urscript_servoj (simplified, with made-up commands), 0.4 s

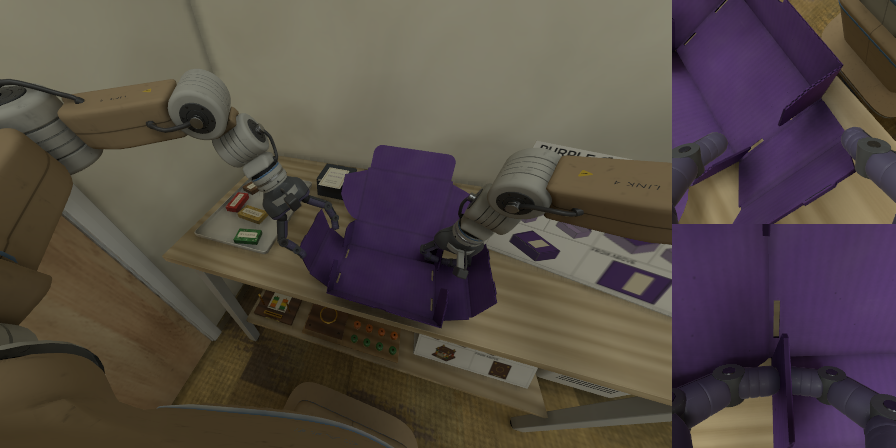R joints 104 6 -117 75 -57 7 71, 507 -103 44, 22 10 -97, -2 99 10, 0, tips 0 -10 128, 0 5 130. L joints 104 48 -93 108 -63 22 121, 396 172 151, 1 -52 -85, -80 51 -32, 77, tips 0 47 146, 0 -47 147. Torso joints 427. Base. Head 19 45. Camera 105 28 519, 66 23 -71, 33 -94 0
right: servoj([1.8103, 0.1086, -2.0480, 1.3112, -1.0000, 0.1278, 1.2458])
right: rq_move(255)
right: set_thumb([0.000, -0.010, 0.128])
right: set_index([0.000, 0.005, 0.130])
left: servoj([1.8065, 0.8403, -1.6232, 1.8921, -1.0974, 0.3835, 2.1154])
left: rq_move(99)
left: set_thumb([0.000, 0.047, 0.146])
left: set_index([0.000, -0.047, 0.147])
set_torso([0.427])
set_base([0.000, 0.000, 0.0000])
set_head([0.3378, 0.7859])

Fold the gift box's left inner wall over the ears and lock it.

right: servoj([1.7988, 0.1071, -2.0526, 1.3047, -0.9906, 0.1271, 1.2391])
right: set_thumb([0.000, 0.004, 0.119])
right: set_index([0.000, -0.017, 0.113])
left: servoj([1.6519, 1.2166, -1.5592, 2.0439, -0.9485, 0.4266, 2.3114])
left: rq_move(100)
left: set_thumb([0.000, 0.046, 0.146])
left: set_index([0.000, -0.046, 0.147])
set_base([0.000, 0.000, 0.0003])
set_head([0.3357, 0.7862])
